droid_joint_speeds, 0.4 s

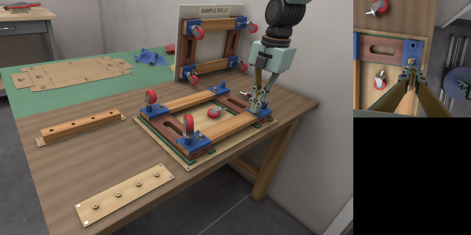R joints 23 47 105 -1 28 -112, 732 -306 891, 0 0 -100, -100 1 0, 0. Torso joints 180. Base. Camera 357 417 1297, 64 -55 -54, -62 -79 7

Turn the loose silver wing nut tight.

[0.03, 0.08, -0.23, 0.00, 0.15, -0.03, 1.00, 0.000, 0.000, 0.000, 0.000]
